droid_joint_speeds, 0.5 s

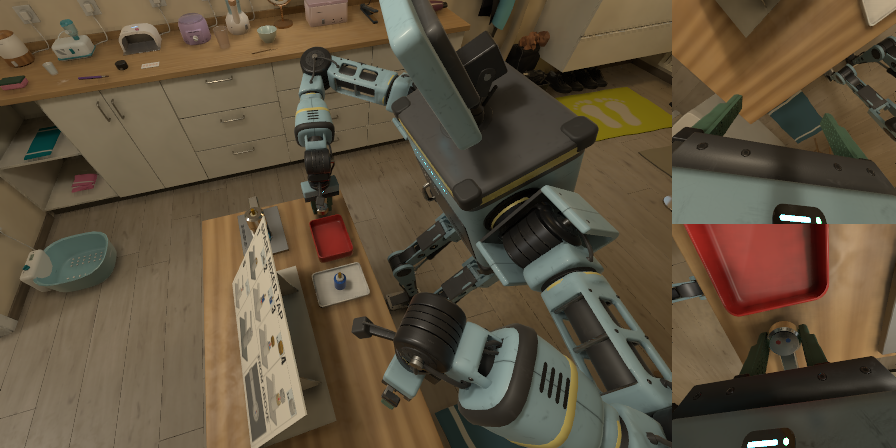R joints 128 46 -120 126 -97 68 -10, 395 -202 32, 0 -1 -100, 100 0 0, 41. L joints 146 77 -99 123 106 -102 -4, 382 371 239, 0 0 -100, -78 -63 0, 110. Torso joints 397. Base. Camera 515 457 825, -15 -59 -80, -96 28 -3

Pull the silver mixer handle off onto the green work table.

[-0.11, -0.03, -0.03, -0.05, -0.11, -0.06, 0.02, 0.73, 0.00, 0.00, 0.00, 0.00, 0.00, 0.00, 0.00, 0.00, 0.000, 0.000, 0.000, 0.000]
